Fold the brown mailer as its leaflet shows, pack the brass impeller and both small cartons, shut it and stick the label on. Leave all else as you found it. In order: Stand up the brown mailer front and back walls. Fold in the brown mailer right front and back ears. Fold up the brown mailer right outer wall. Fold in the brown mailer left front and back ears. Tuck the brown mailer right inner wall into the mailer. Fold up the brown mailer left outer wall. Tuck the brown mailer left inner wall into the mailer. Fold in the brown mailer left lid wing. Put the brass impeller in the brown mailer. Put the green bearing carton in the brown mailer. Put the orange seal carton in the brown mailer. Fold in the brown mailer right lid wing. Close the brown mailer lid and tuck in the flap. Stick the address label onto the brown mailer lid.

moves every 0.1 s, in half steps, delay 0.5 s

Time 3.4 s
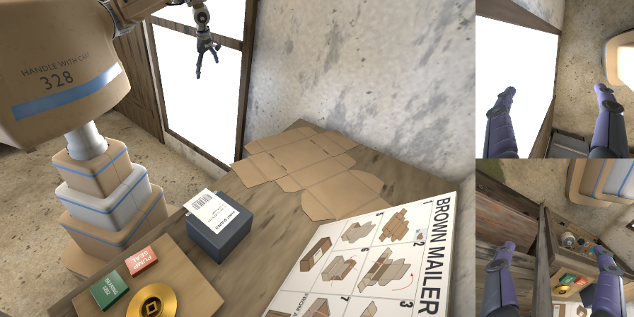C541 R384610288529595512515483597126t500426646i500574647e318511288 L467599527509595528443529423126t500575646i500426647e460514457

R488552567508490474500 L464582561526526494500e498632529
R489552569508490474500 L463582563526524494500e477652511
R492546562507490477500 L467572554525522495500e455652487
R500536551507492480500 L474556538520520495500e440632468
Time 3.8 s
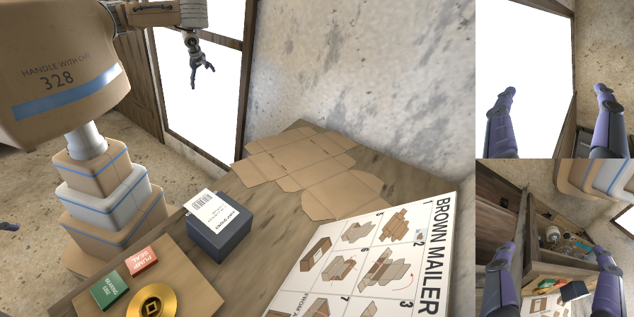C541 R382621303545587522504474597126t500426646i500574647e314518288 L460617541519588544431544442126t500575646i500426647e466536463

R503532545506492483500 L479546528519520496500e432612468
R508530546503494489500e551558473 L485540522519520496500e438590485
R518530550497496495500e557562474 L490538515520522495500e443576505
R530528555494498501500 L499530505518526494500e442568515
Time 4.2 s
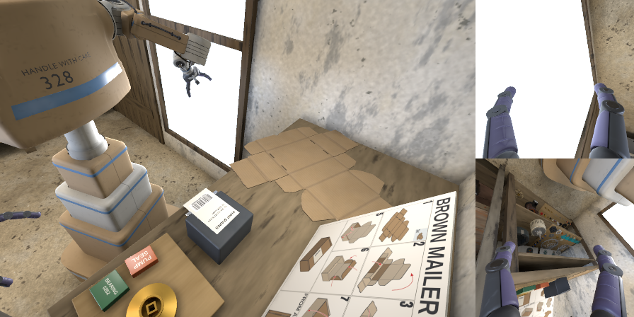C541 R381632317558576531491469595126t500426646i500574647e317530283 L453634554530577556424555465126t500575646i500426647e462567467

R540526557489498509500 L506522494511532496500e432570519
R550524559485500514500 L511510482507536500500e425566514
R559520558482500517500e561580501 L517498469504538502500e424558512
R561516557482500517500e571578510 L522488459504538502500e424550512
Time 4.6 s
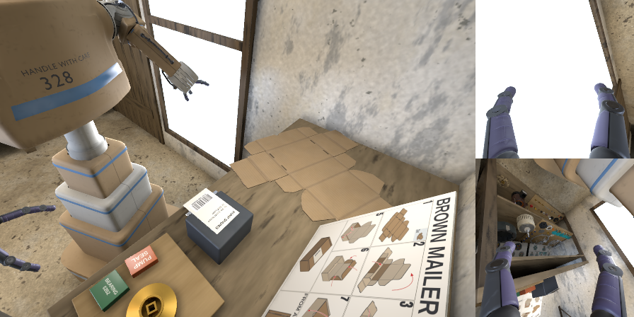C541 R384641329562570535483469593126t500426646i500574647e327543277 L449645560541568561420559488126t500575646i500426647e449588464

R564516558484500516500 L526482453504540502500e420546514
R560514551486500515500 L524482454503536501500e417542516
R552512546486500515500 L521484457501532502500e403540517
R541510539486500513500 L520486463501528502500e395534519
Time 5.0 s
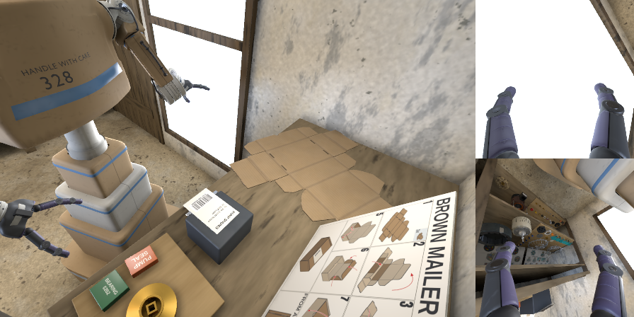C541 R394646340556578528485476596126t500426646i500574647e340559276 L451646556553566553419558509126t500575646i500426647e434601466

R535508535488498512500 L518486467500526500500e400524526
R534504526488498512500 L516486468500526500500e406516534
R534502515488500512500 L516486468500524500500e420510537
R531500510488502512500 L514486469500522500500e434506538
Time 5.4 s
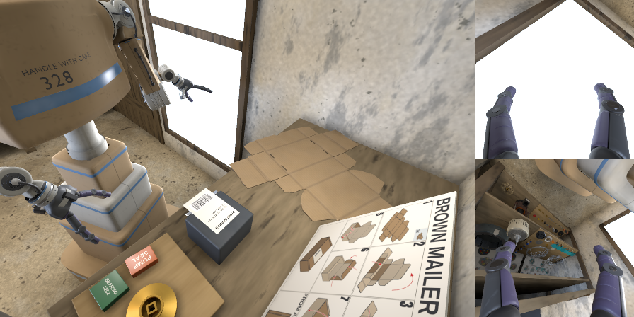C541 R409650353546587519487486598126t500426646i500574647e362572281 L457641545563567539422554533126t500575646i500426647e417609467

R518500503492502510500 L507490480500514500500e461504528
R503502498494502506500
hold
hold
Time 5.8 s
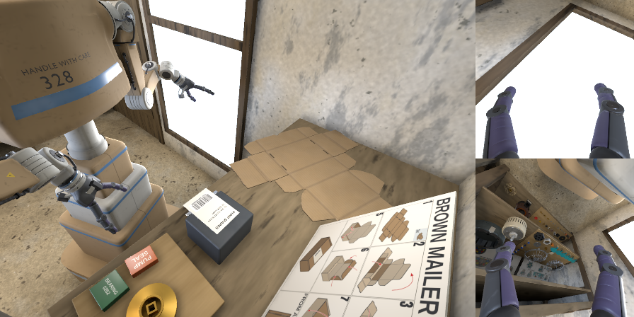C541 R416650359541590514486491599126t500426646i500574647e394569293 L460639538567568530427552545126t500575646i500426647e397613473

hold
hold
R495498499 L498496501
L497494499
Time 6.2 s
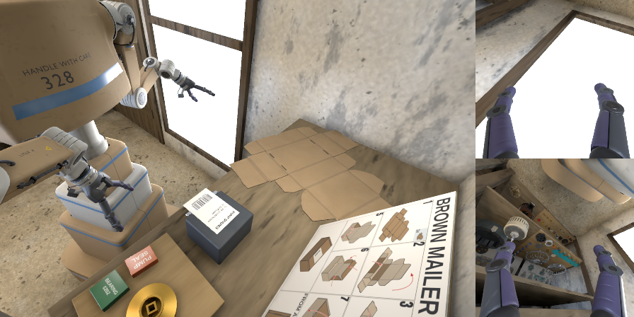C541 R419650359538592510488495599126t500426646i500574647e404567301 L461638536568568526430551550126t500575646i500426647e392614477

hold
hold
hold
R520486511498496504500 L510486481503516501500
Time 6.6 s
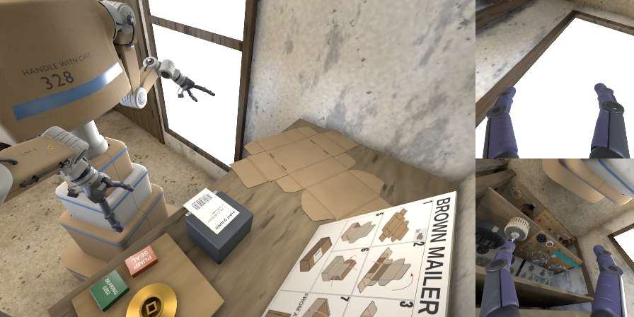C541 R419650359538592509488495599126t500426646i500574647e404567301 L461638536569568526430552550126t500575646i500426647e392614477

R545472522493492508500 L522476459504532502500
R553458523492490507500 L526476450503536505500
R549446516496488505500 L525476448503538505500
R543436507498486504500 L523474445503538505500
R543428503498484504500 L523472445503538505500
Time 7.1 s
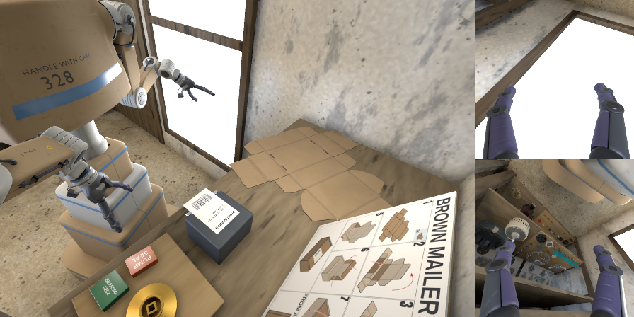C541 R419650359537592509487495599126t500426646i500574647e407565303 L462637535569568525431552551126t500575646i500426647e389613480

R542424501497484502500 L524472446503540505500e501456606
R539424500499486503500e503418498 L525474448503538505500e516450602
R541422499499484503500e499414498 L526474445503538505500e530446598
R541422499498484504500 L524472446503538505500e543440593
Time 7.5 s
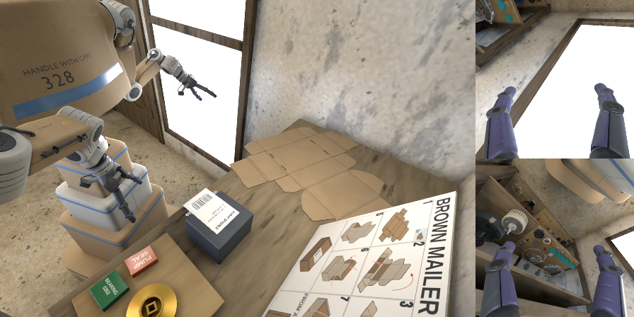C541 R430641364532594509479498598126t500426646i500574647e414553308 L468632524571570509445547569126t500575646i500426647e379609500

R541420499498484504500 L524472446503540505500e552434585
R541422499499486503500 L524472446503538505500e561430573
R541424499499486503500 L523472445503538505500e569426566
R538424498498486504500e493444516 L522470443503538505500e573420557
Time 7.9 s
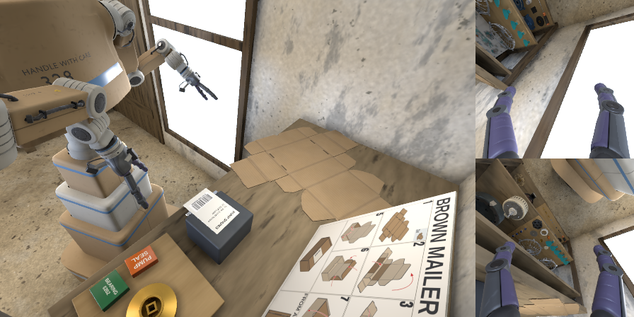C541 R441622364529595511466499594126t500426646i500574647e415536307 L475626511567573490467542585126t500575646i500426647e382599521

R539422500497486502500e493436523 L520466440503538505500e579418544
R537428499498486501500e495448524 L517466437503536505500e581430524
R522454499 L511470443503528505500e577446508
R505484497500498500500 L505474453507520505500e569446504
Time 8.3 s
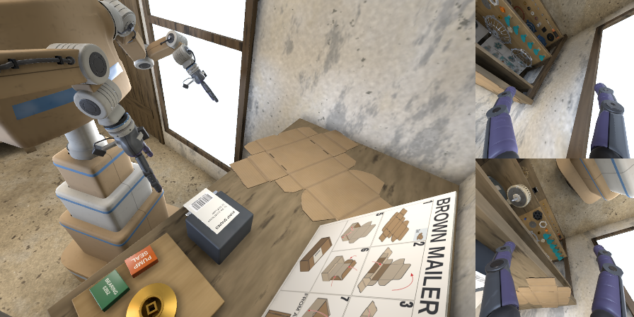C541 R449607364525596513457500590126t500426646i500574647e413524308 L480622500560577476488538592126t500575646i500426647e395584539

L501476458510516506500e568436502
L500476461508514507500
R497498499 L500478465507512505500
L499480466507510505500e556504469
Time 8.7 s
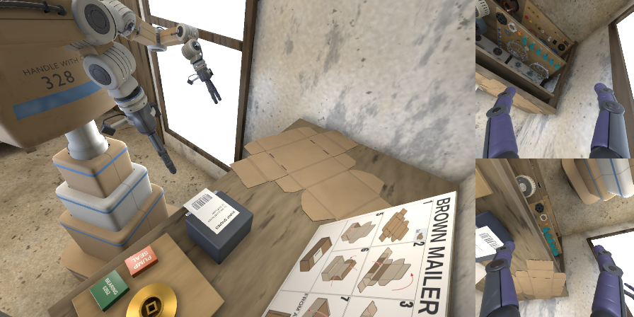C541 R458592365522597514448500585126t500426646i500574647e412514312 L484616487548580464511535593126t500575646i500426647e412568545

L497480463508512507500e561512462
L498478462510512506500e562492464
L499478459509512504500e559468466
L498476457510512506500e557452467
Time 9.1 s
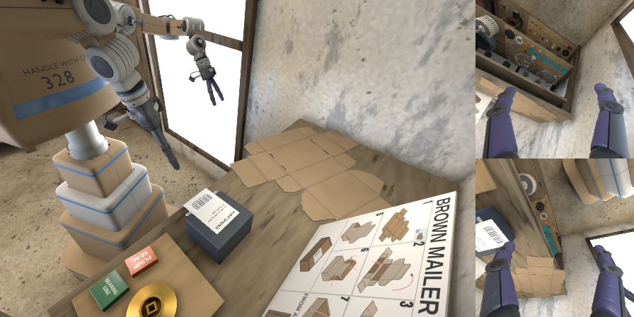C541 R458591364522597513448500585126t500426646i500574647e412513312 L485612478541584465520529594126t500575646i500426647e426557543

L495476456510512506500e557446460
L494474455512512505500e556446453
L493474453513514506500e553442448
Re501500502 L495468436515518510500e561428425
